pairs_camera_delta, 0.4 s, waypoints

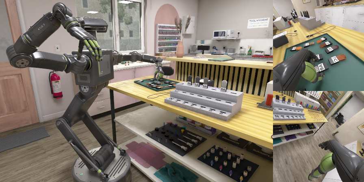R -216 -150 776, 2 96 28, 93 8 -36, 96, tips 15 -12 123, 21 106 124, 4 106 125, -13 107 122, -28 104 102. L 199 -119 1736, -36 93 8, -43 -24 87, 25, tips 15 -19 124, 15 -75 125, 6 -43 74, -10 -40 66, -22 -39 60. Base. Camera 421, -2 -96 -28

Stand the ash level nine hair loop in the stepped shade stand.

R: position x=+0 y=+0 z=+0 rotation rx=+0.1 ry=+0.0 rz=+0.0 | L: position x=+1 y=+0 z=-2 grip=-1 thumb thumb_x=+0 thumb_y=+0 thumb_z=+0 index index_x=+0 index_y=+1 index_z=+0 middle middle_x=+0 middle_y=+0 middle_z=-1 ring ring_x=+0 ring_y=+0 ring_z=+0 little little_x=+0 little_y=+0 little_z=+0 | base forward=+0 left=+0 turn_left=+0.0
